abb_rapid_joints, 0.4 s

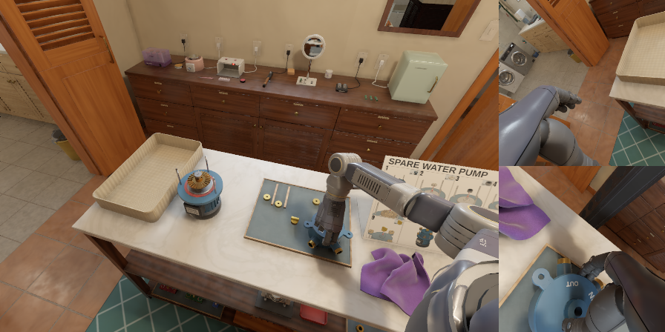R joints 55 65 -96 61 87 -93 -142, 422 -339 75, 18 -10 -98, -86 48 -20, 63, tips 16 8 124, 24 86 126, 6 86 125, -10 40 60, -21 40 54. L joints 95 86 -59 113 76 -90 33, 379 442 406, 0 0 -100, -94 -35 -1, 96, tips 15 12 123, 21 -106 124, 4 -106 125, -13 -107 122, -28 -104 102. Torso joints 735. Base. Head -12 45. Camera 96 1 744, 70 -15 -70, -21 -98 1
T_ROB_R: MoveAbsJ [55.0,64.6,-96.3,61.2,86.5,-93.3,-142.4], vmax, fine, tool0;
T_ROB_R: g_MoveTo 62.8;
T_ROB_R: Set_thumb [16.4,8.2,124.5];
T_ROB_R: Set_index [24.0,85.6,125.5];
T_ROB_R: Set_middle [6.5,86.4,125.1];
T_ROB_R: Set_ring [-9.8,39.7,59.6];
T_ROB_R: Set_little [-21.3,39.8,54.0];
T_ROB_L: MoveAbsJ [94.6,85.9,-59.4,112.9,75.5,-89.9,33.3], vmax, fine, tool0;
T_ROB_L: g_MoveTo 96.0;
T_ROB_L: Set_thumb [15.0,12.0,123.1];
T_ROB_L: Set_index [21.1,-105.7,124.2];
T_ROB_L: Set_middle [4.0,-106.2,125.3];
T_ROB_L: Set_ring [-12.5,-106.9,121.5];
T_ROB_L: Set_little [-28.1,-104.4,102.2];
Set_torso [735.0];
Set_base [0.0,0.0,0.0];
Set_head [-11.9,45.1];

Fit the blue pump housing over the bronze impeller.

T_ROB_R: MoveAbsJ [55.5,65.3,-96.2,63.3,86.1,-93.7,-141.1], vmax, fine, tool0;
T_ROB_R: g_MoveTo 47.1;
T_ROB_R: Set_thumb [19.1,57.8,110.2];
T_ROB_R: Set_index [21.7,59.2,121.5];
T_ROB_R: Set_middle [6.1,60.8,119.1];
T_ROB_R: Set_ring [-9.8,40.7,57.4];
T_ROB_R: Set_little [-21.3,40.9,51.4];
T_ROB_L: MoveAbsJ [94.8,85.9,-59.4,113.0,75.6,-89.9,33.2], vmax, fine, tool0;
Set_base [0.0,0.1,0.0];
